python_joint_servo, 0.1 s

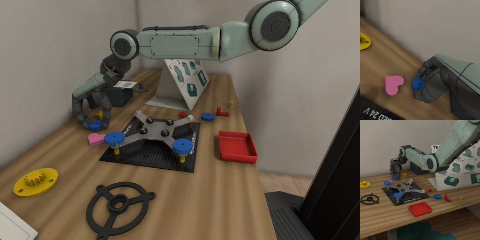R joints 16 34 54 -2 -51 3, 777 -179 20, 0 1 -100, 95 -31 0, 39, tips 20 27 148, 32 84 150, 8 85 150, -13 52 67. Torso joints 664. Camera 611 375 317, -16 -86 -48, -99 17 2
arm.servo_j([0.272, 0.588, 0.944, -0.028, -0.890, 0.055])
arm.gripper.move(0.039)
arm.move_thumb(0.020, 0.027, 0.148)
arm.move_index(0.032, 0.084, 0.150)
arm.move_middle(0.008, 0.085, 0.150)
arm.move_ring(-0.013, 0.052, 0.067)
torso.move(0.664)

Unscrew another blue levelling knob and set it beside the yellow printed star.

arm.servo_j([0.272, 0.590, 0.929, -0.029, -0.876, 0.056])
arm.gripper.move(0.024)
arm.move_thumb(0.022, 0.046, 0.144)
arm.move_index(0.030, 0.073, 0.148)
arm.move_middle(0.008, 0.076, 0.147)
arm.move_ring(-0.013, 0.052, 0.068)
